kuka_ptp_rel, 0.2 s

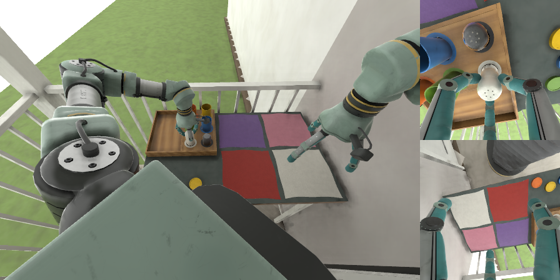R joints 97 16 -85 100 -122 118 136, 453 -12 341, 0 0 -100, 0 100 0, 142, tips 0 -82 147, 71 41 147, -71 41 147. L joints 68 77 -93 108 -126 80 -110, 376 442 108, 1 -1 -100, -53 -84 1, 36, tips 0 25 146, 23 -13 146, -23 -14 146. Torso joints 454. Base. Head 41 53. Camera 79 50 703, 45 40 -80, 66 -75 0

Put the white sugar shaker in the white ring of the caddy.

L: PTP_REL {A1 -0.56, A2 -0.30, A3 -0.11, A4 -0.48, A5 -0.03, A6 -0.76, A7 0.25}
L: GRIP(21.1)
